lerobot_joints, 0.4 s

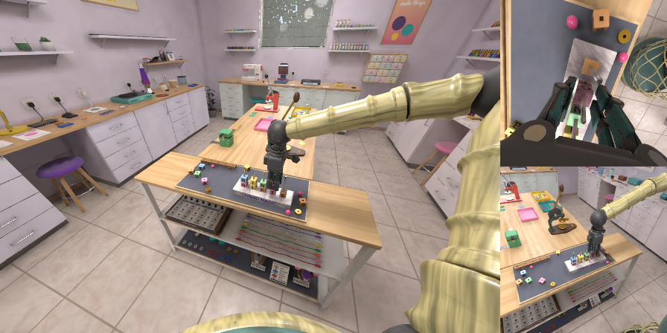R joints 135 46 42 118 -67 -67 -2, 641 -233 101, -1 0 -100, -84 55 1, 36. Torso joints 493. Base. Head -12 36. Camera 136 -19 578, 79 -17 -59, -21 -98 0
{"j1.pos": 135.2, "j2.pos": 45.6, "j3.pos": 41.8, "j4.pos": 118.2, "j5.pos": -67.3, "j6.pos": -66.8, "j7.pos": -2.3, "grip.pos": 32, "t1.pos": 493.5, "forward.pos": 0.0, "left.pos": 0.0, "turn_left.pos": 0.0, "pan.pos": -12.0, "tilt.pos": 35.9}

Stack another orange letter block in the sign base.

{"j1.pos": 136.7, "j2.pos": 45.7, "j3.pos": 42.1, "j4.pos": 118.0, "j5.pos": -65.9, "j6.pos": -68.1, "j7.pos": -2.9, "grip.pos": 36, "t1.pos": 493.6, "forward.pos": 0.0, "left.pos": 0.0, "turn_left.pos": 0.0, "pan.pos": -12.0, "tilt.pos": 35.9}
